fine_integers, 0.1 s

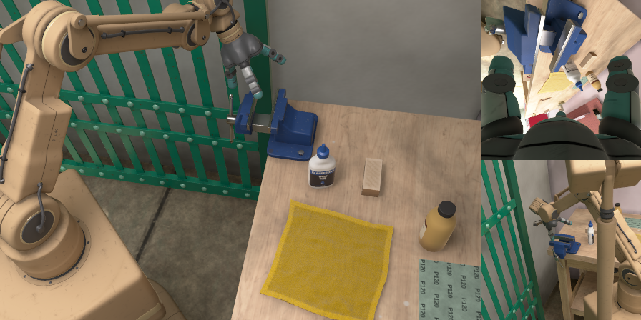R 650 68 1096, 13 -51 -85, 49 -71 50, 133, tips 0 -80 120, 70 40 120, -69 40 120. Camera 160 -710 2125, 26 49 -83, 81 -58 -9
64993,6762,109629,24896,7031,-162,13280,0,-8036,11958,6956,4016,11962,-6924,3997,11967

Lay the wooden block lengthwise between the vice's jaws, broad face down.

68862,2514,109680,25663,5812,364,13280,0,-8032,11960,6951,4013,11964,-6894,3992,11981
